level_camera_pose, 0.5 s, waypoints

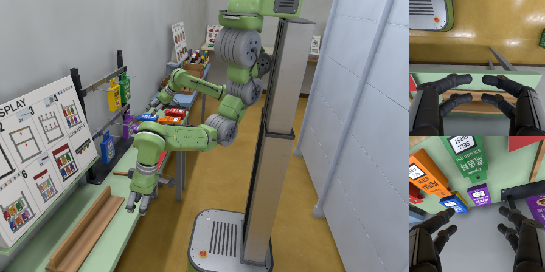R -230 546 1319, -54 79 29, -44 3 -90, 80, tips 19 -48 146, 18 48 147, -18 48 147, -18 -48 147. L -164 586 621, -17 99 2, -14 0 -99, 15, tips 18 15 130, 18 -15 131, -18 -15 131, -18 16 131. Base. Camera 698, 3 47 88, 100 -6 0
R443637580446579529456503410080t500500500i500500500m500500500r500500500 L459646405483599502486500401015t500500500i500500500m500500500r500500500 B500500500

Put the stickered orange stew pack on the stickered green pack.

R452647600489599504484502401079 L459646405483599502486500401014
